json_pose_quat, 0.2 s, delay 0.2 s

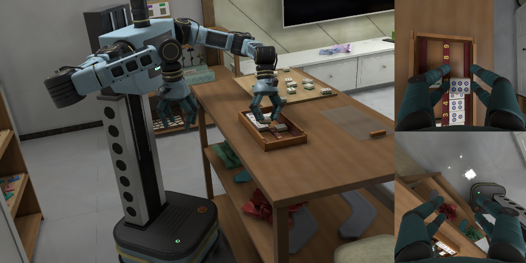R 373 -330 188, 0 0 -100, -100 -1 0, 56, tips 19 -36 131, 19 36 131, -19 36 131, -19 -36 131. L 533 -8 81, 14 -42 -90, -76 -63 18, 33, tips 19 25 131, 19 -25 131, -19 -26 131, -19 26 131. Base. Camera 963 -1230 648, -46 78 -42, 88 46 -11
{"right": {"position": [0.373, -0.330, 0.188], "rotation": [0.003, -0.712, 0.702, 0.000], "gripper": 0.056, "thumb": [0.019, -0.036, 0.131], "index": [0.019, 0.036, 0.131], "middle": [-0.019, 0.036, 0.131], "ring": [-0.019, -0.036, 0.131]}, "left": {"position": [0.533, -0.008, 0.081], "rotation": [0.167, 0.890, -0.395, 0.155], "gripper": 0.033, "thumb": [0.019, 0.025, 0.131], "index": [0.019, -0.025, 0.131], "middle": [-0.019, -0.026, 0.131], "ring": [-0.019, 0.026, 0.131]}, "base": [0.000, 0.000, 0.000]}

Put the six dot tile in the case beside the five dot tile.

{"right": {"index": [0.019, 0.035, 0.131]}, "left": {"position": [0.535, -0.012, 0.075], "rotation": [0.168, 0.889, -0.396, 0.156], "middle": [-0.019, -0.018, 0.129], "ring": [-0.019, 0.018, 0.129]}, "base": [0.000, 0.000, -0.001]}
